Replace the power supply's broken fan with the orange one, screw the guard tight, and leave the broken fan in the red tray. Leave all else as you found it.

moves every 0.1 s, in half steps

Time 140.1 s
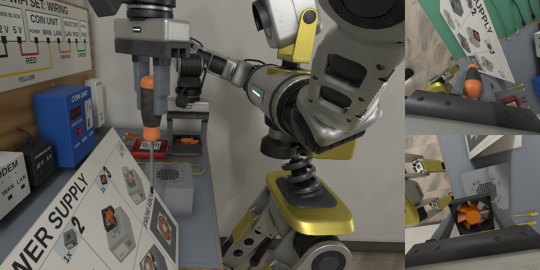C519 R493569416501600499400501491079e483506487 L482527347501600502422500562029e529484293

hold
hold
R494502501
R466508500
R438518500500502500500
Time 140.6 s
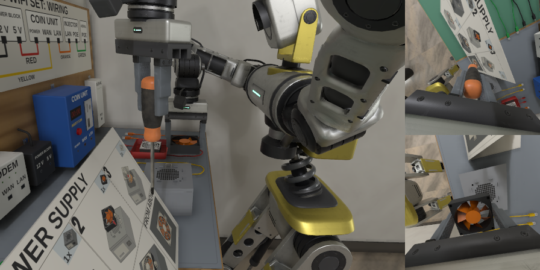C519 R491569416501600499400500491079e482507487 L482527347501600502422500562029e529484293

R437528502
R457532501499502502500
R480522500
R494508501
hold
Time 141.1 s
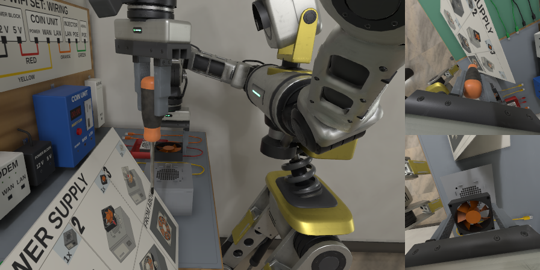C519 R481575416500600499400500492079e481512488 L482527347501600502422500562029e529484293

hold
hold
hold
R500498497
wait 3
R502520487
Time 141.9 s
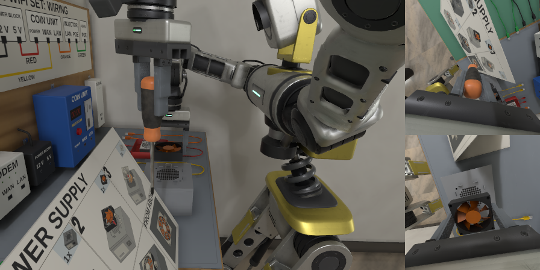C519 R481575416500600499400500492079e481511488 L482527347501600502422500562029e529484293

R503540472
R501544474
R502534484
R502526494500500500500
R501522498
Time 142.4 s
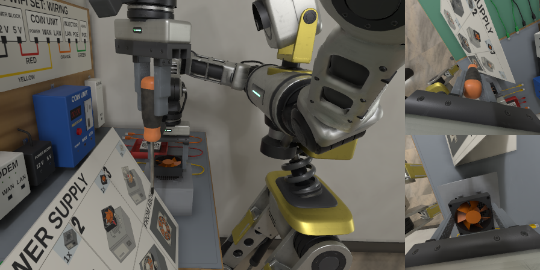C519 R481584411500600499400500492079e478516482 L482527347501600502422500562029e529484293

R500518500
R500512500
R500508500
R500508500
R500506500
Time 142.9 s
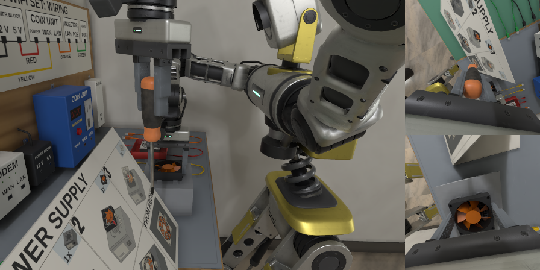C519 R481588411500600499400500492079e478518482 L482527347501600502422500562029e529484293

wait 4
R500502500
hold
hold
R500502500500500500518
hold
hold
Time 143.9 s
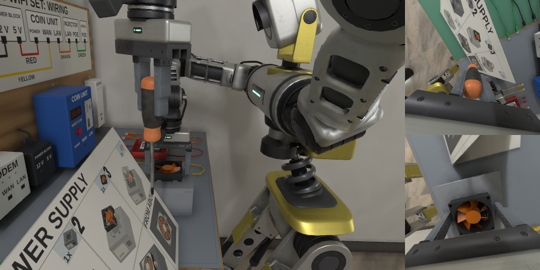C519 R481588411500600500400500492097e478518481 L482527347501600502422500562029e529484293

hold
R500488500
R500466500
R496454517500504500497e510470520
R486458544502512501500e520470544
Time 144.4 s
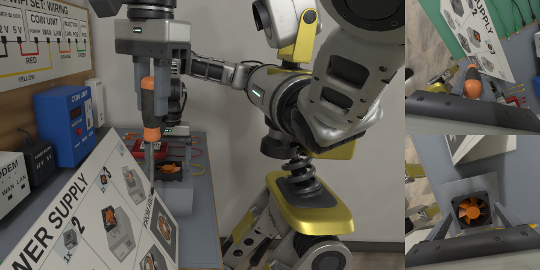C519 R481583412500600499400500493094e479515483 L482527347501600502422500562029e529484293

R475474576500520500494e532486572
R468494600501526498500e545500596
R463506616501530498495
R464510619500532500500
R462510618500532500494
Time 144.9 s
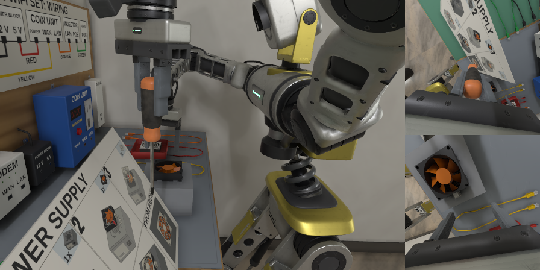C519 R473580438500600499401500517083e492515507 L482527347501600502422500562029e529485293

R462512618502532501500
R461510620502532501495
R461510620501532498500e566508555
R462510618501532498495
R462510618502530501500
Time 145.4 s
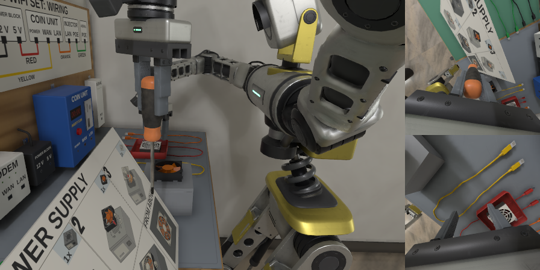C519 R462583469500600499411501545067e509519523 L482527347501600502422500562029e529484293

R462510618502530501494
R462510618502532501500
R468518600502528501500
R477534570500518500500
R488534538500510500500
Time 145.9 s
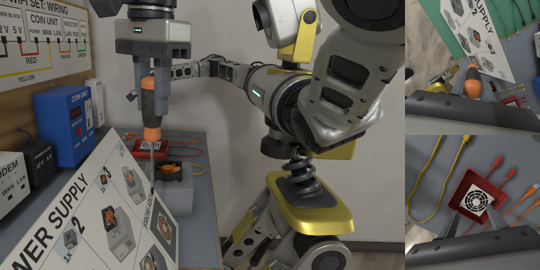C519 R454588496500600499425501566061e518523528 L482527347501600502422500562029e529484293

R495518514
R499504502502500501500
hold
hold
R500500500
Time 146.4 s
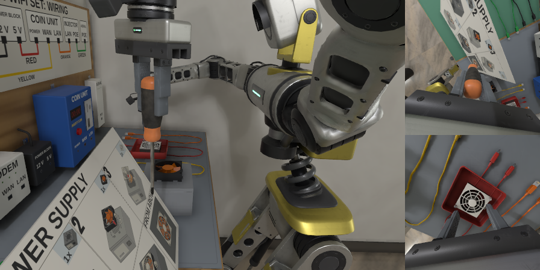C519 R453591498500600500426500567061e518524528 L482527347501600502422500562029e529484293

R500504500500500500481
R500526500
R498550499
R498554499500498500500
R498544499e489504492
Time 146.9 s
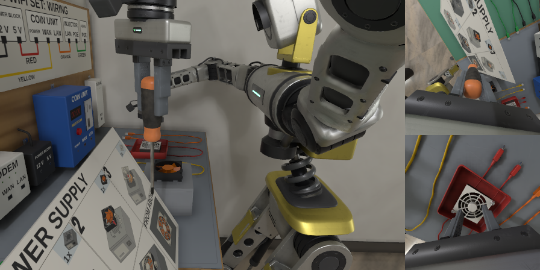C519 R453599498500600500425500566042e516526528 L482527347501600502422500562029e529484293

R500528500
R500516500
hold
R500502500500500500460
R500500500500500500460
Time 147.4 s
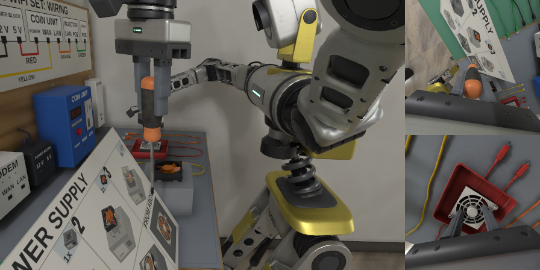C519 R453603498500600500425500566042e515526527 L482527347501600502422500562029e529484293

R500500500500500500460
R500500500500500500490
R500498500500500500490
R500488500500500500490
R500474500
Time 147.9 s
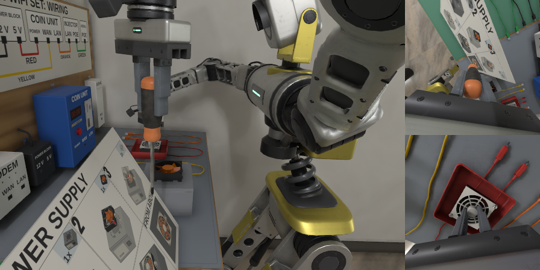C519 R453601498500600500425500566021e515526527 L482527347501600502422500562029e529484293

R500468500
R500466500
R500458500
R500454500
R500470500
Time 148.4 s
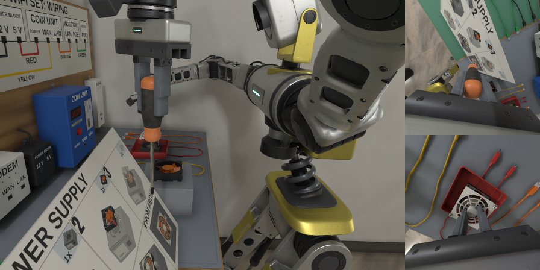C519 R453591498500600500425500566021e517523528 L482527347501600502422500562029e529484293

R500488500
hold
hold
R506486485
R513470465
R526460433
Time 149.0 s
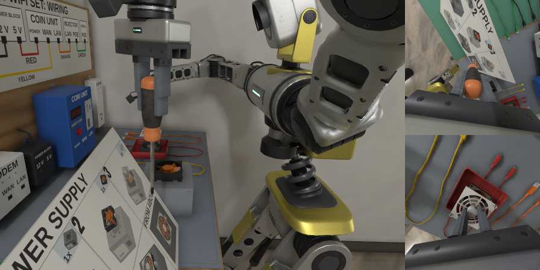C519 R454588495500600500425500566021e517522528 L482527347501600502422500562029e529484293

R538458406
R541458394e473476483
R542458393
R542458393500498497500
R542458393
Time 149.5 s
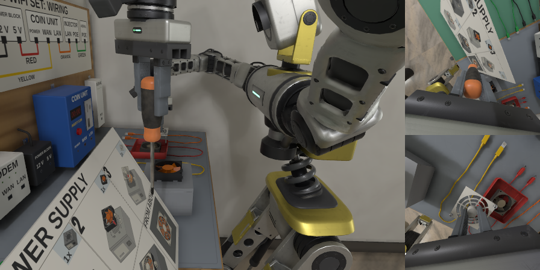C519 R465576468500600500425500566021e510517524 L482527347501600502422500562029e529485293

R542458393
R544460391
R544464391e441460438
R542472393e441460428
R542484390e441466418
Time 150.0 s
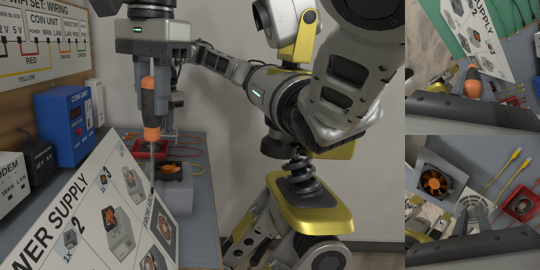C519 R476567439500600500424500565021e495508509 L482527347501600502422500562029e529484293

R544498391
R537514404
R530522423497498500500
R517518456
R506506485
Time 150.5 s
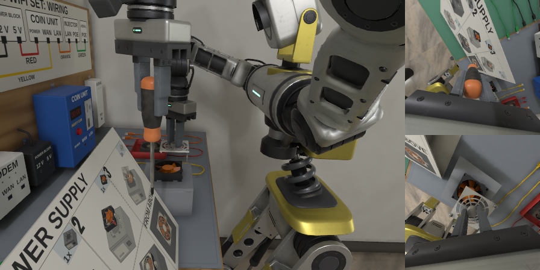C519 R485569417500600500424500565021e483505489 L482527347501600502422500562029e529484293

hold
hold
hold
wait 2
R497500500
hold
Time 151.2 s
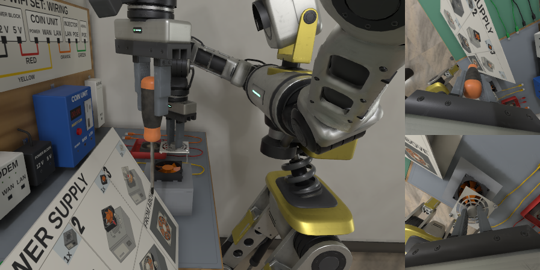C519 R485569417500600499424501565021e483505489 L482527347501600502422500562029e529484293

hold
hold
R493506490
R484514481
R482518477
R484516481
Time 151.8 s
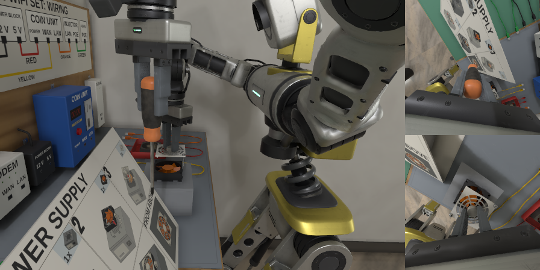C519 R482572414501600499424501565021e482506486 L482527347501600502422500562029e529484293

R491516489502500501500
R496516495
R498514499500500500500
R500512500
R500512500
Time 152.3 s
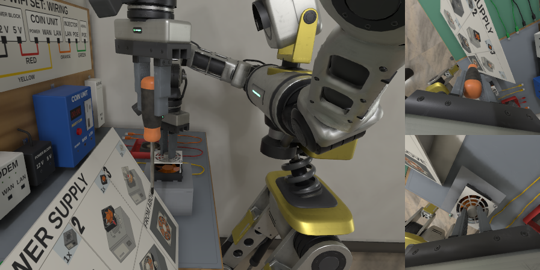C519 R481576412500600500424500565021e480508484 L482527347501600502422500562029e529484293

R500510500
R500506500
hold
hold
hold
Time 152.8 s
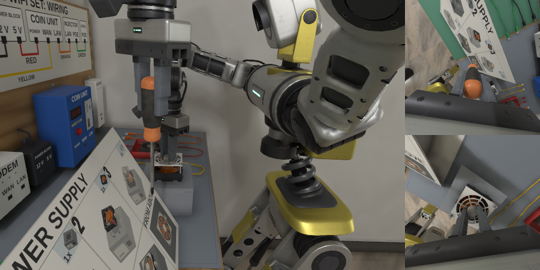C519 R481577412500600500424500565021e480509483 L482527347501600502422500562029e529484293

R500510500
R500520500
R500522500
R500518500
R500514500
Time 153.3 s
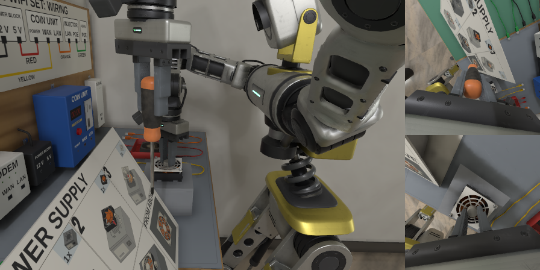C519 R481581412500600500424500565021e480511483 L482527347501600502422500562029e529484293

R500512500
hold
R500502500498502499520
hold
R500500500500500500500
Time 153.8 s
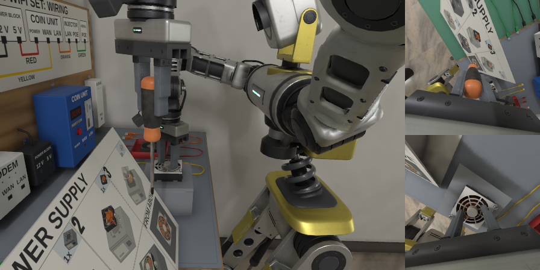C519 R481583412501600499424501565041e479512483 L482527347501600502422500562029e529484293

R500500500
hold
hold
R500476500500500500509
R500452500500500500518e508470506
R500440500e511462505
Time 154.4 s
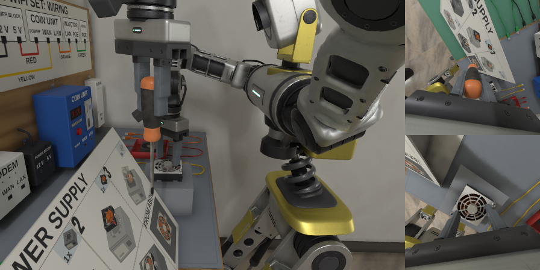C519 R481578412501600500424501565059e480510484 L482527347501600502422500562029e529484293

R500444500
R500466500
R500488500
hold
R500500500
R498502503 L501500506
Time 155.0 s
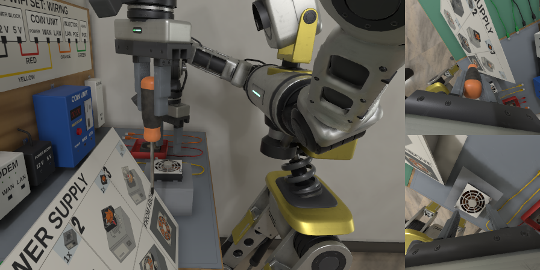C519 R481570412501600500424501565059e481505484 L482527347501600502422500562029e529484293

R486506522500496500500 L505504528
R472510546500490500500 L509510556500498500500
R454516571500484500500 L513516585
R445520584500482500500 L514520604500496500500
R444528588500480500500 L517520610e463454572
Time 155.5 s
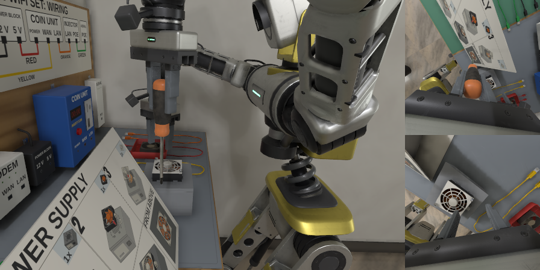C519 R472573426501600500418501557059e486510496 L485530363501600501421500561029e523478302

R445536586500480503500 L518520612500496500500
R448542583500480503500 L517520613502496501500
R449550582502478501500 L517522613
R449556579500478500500e524524535 L517520613503496500500
R452558574500480500500 L516520608
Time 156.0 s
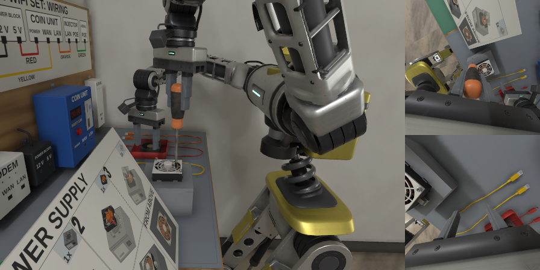C519 R458585448500600500408500540059e493518510 L489536393501600501419500558029e513469325

R460550562500484500500 L512522580500498500500
R469540549502486501500 L506526546
R483522527 L502528518
R494506508 L499526504
L500516500
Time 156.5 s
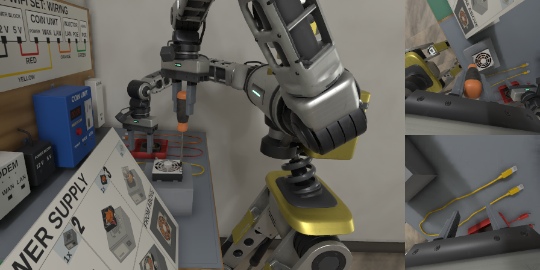C519 R452594458500600500405500531059e496522513 L491542405501600501418500558029e508468337

L500506500
hold
hold
hold
hold
L491494499500524500500
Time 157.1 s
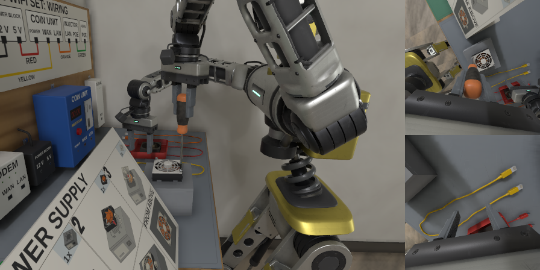C519 R451594458500600500405500531059e496522513 L491543405501600501419500559029e508468337

L484492498500550500500
L477490498500574500500
L472486497498590499500
L470484498498596499500e469532495
L470486498498598499500e472530497
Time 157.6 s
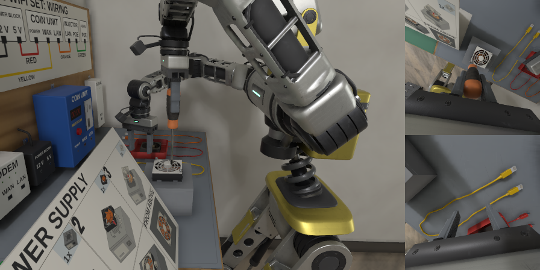C519 R451594458500600500405500531059e496522513 L484540404502600499481501598029e501475335

L470486498498600499500e471532499
L468486497498600499500e473532500
L468490497500598500500e476530503
L470490498500598500500
R500500500 L470492498499598502500
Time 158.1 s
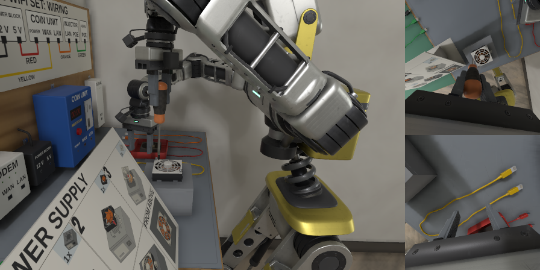C519 R451594458500600500405500531059e496522513 L476537403501600497566501575029e494484335

R500498497497500500500 L467494498499600502500
R498482489485496504500 L467496498499600502500
R498460479470492508500 L467496498500598500500
R498436469456490513500 L468500499498598499500e486522502
R499422460445488515500 L468502499498600499500
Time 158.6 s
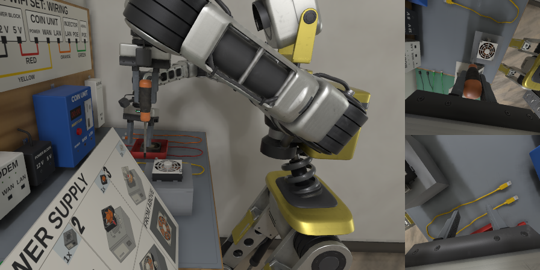C519 R451584453493597476403500526059e501522518 L467536403498600497600502495029e489491335

R499418457440486516500 L468504499500600500500
R500418456439486513500 L468506499500600500500
R501418454439486510500 L467506498500600500500
R501422454437486509500 L467508498500598500500
R502428452437486509500 L468508499500598500500
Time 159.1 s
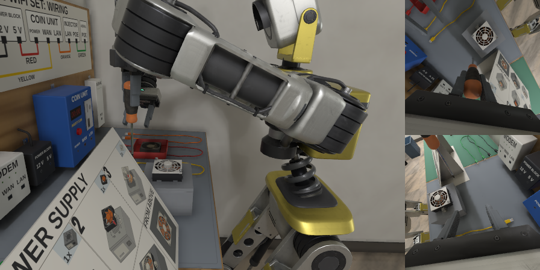C519 R451562441491567427401500513059e512526526 L458538402497600501557502418029e485499336

R502432450438486507500 L470508498500596500500
R503434448438486505500 L474506499500584500500
R504438449436484503500e489532492 L478506499500566500500
R506440450437484502500 L488502499499538502500
R505444455443486501500
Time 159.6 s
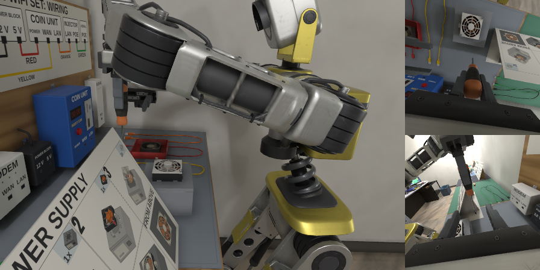C519 R452545428501518402400500499059e511534525 L453539402497600502503502400029e483504337

R504464471463492500500 L500498500
hold
R501498498
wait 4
R501500498
hold
hold
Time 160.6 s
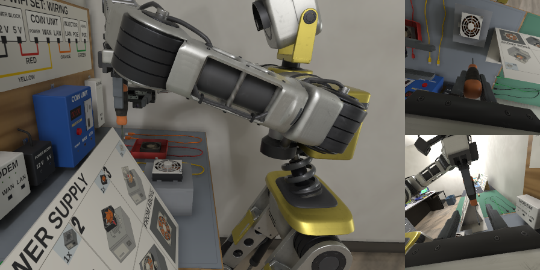C519 R453542425503507400400500497059e509538523 L453539402497600502503502400029e483503338

hold
R495518528527504500500 L510500500500472500500e505488496
R486534557554512500500 L519500501500442500500
R482538573567516499500 L529498501500416500500
R481540575570516496500 L532498501500400500500
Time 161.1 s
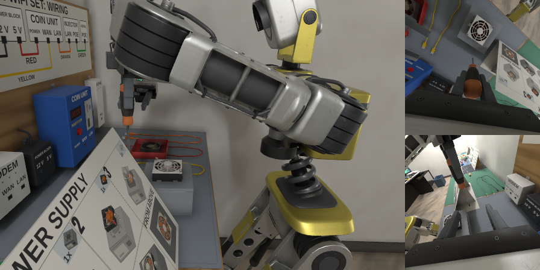C519 R450549437495543410400500505059e512530526 L457539402497600500548502412029e484501337

R480540576569516493500 L534498500500392500500
R481538578569516493500 L536498501500390500500
R482536580567516492500 L536498501501388498500e512470497
R482534580569516490500 L536498501501388498500
R483532582568516487500 L536498501500388500500
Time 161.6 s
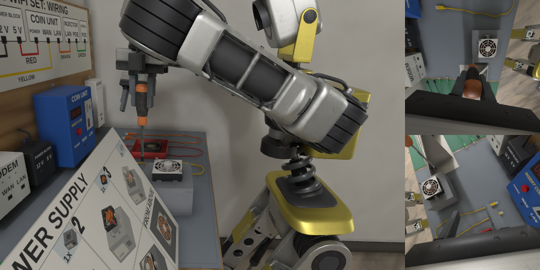C519 R445558458490588453402500520059e510520524 L467539403499600497600501494029e487494335

R486530581568516485500e464466472 L538498502500388500500
R488528582567514482500e460466466 L538498502500388500500
R490524576563514481500e460472464 L535498503501388498500
R495514548541508488500e473480473 L535498503501388498500
R500506517e488494489 L535498503500388500500
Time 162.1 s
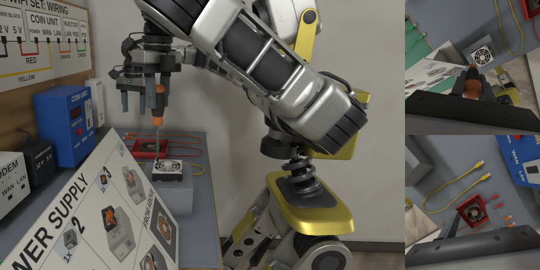C519 R442564475500600500405500531059e502513517 L476539403502600498557500582029e492486335

Re497500498 L538498502502388501500
R501502498 L538498502502388501500e535456496
R500502497500500500500 L535498503500388500500e539456501
L534496504500390500500e539456504
R500500500 L534498504500394500500e539458504
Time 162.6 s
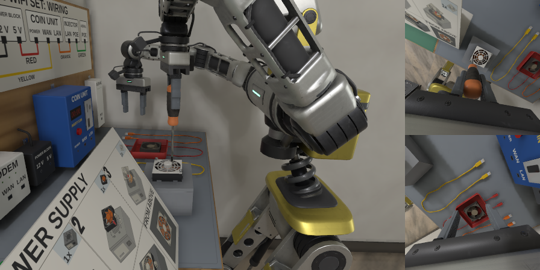C519 R442564475500600500405500531059e501513517 L486538404502600501460500592029e501475334

L533502502502400501500e541460505
L526508501502418501500e534470504
L519514501501442498500e523482506
L509522501501470498500
L503526500500490500500
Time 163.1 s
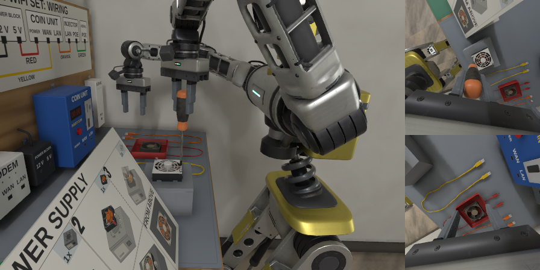C519 R442564475500600500405500531059e501513517 L491542405501600503418500558029e508469336

L500518500
hold
hold
hold
L500502500500498500500
L500504500
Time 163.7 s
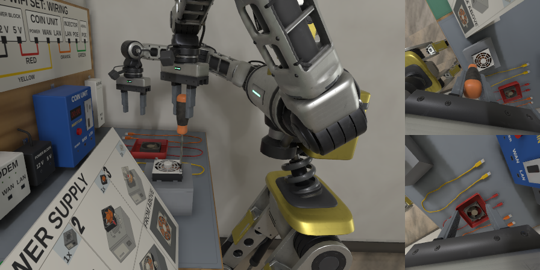C519 R442564475500600500405500531059e501513517 L491544405501600503418500557029e508469336

L500506500500500500500
L500506500500510500500
L503504500500550500500
L500500500500592500500
L501500498501614498500
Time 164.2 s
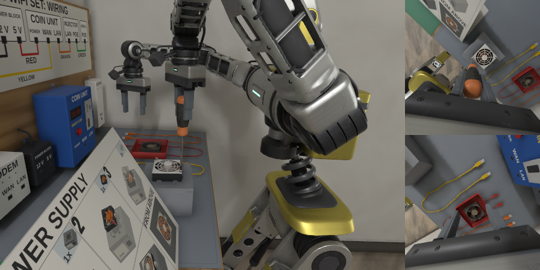C519 R442564475500600500405500531059e501513517 L491545405502600501451500587029e504472335

L500500497501618498500
L501500498501618498500
L501500498498618499500e470536498
L500502497498618499500
L500502497498620499500
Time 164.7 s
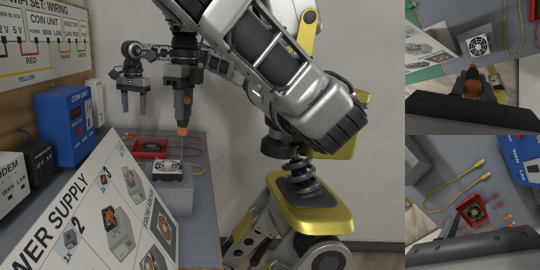C519 R442564475500600500405500531059e501513517 L491545404502600499555500584029e495483333

L498504499498620499500
L498504499498618499500e478532504
L498504499498618499500
L498506499498620499500
L498504499497620500500
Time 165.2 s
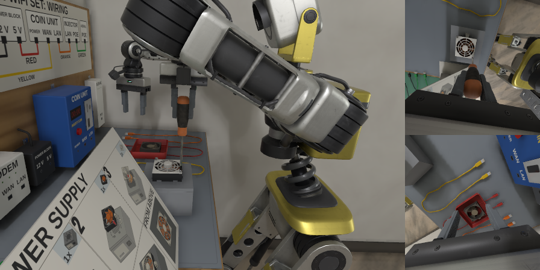C519 R442564475500600500405500531059e501513517 L491545404500600498599499490029e488493333

L498504499497618500500
L497504498497618500500e488528503
L496504499497620500500
L497504500499620502500
L497504500499620502500
